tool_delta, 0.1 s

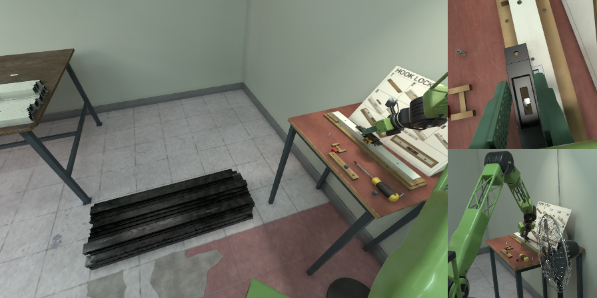R 638 598 706, -18 82 54, 95 0 31, 27. Camera 1519, 0 71 71, 100 0 0

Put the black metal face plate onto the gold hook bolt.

R495516504499500500473
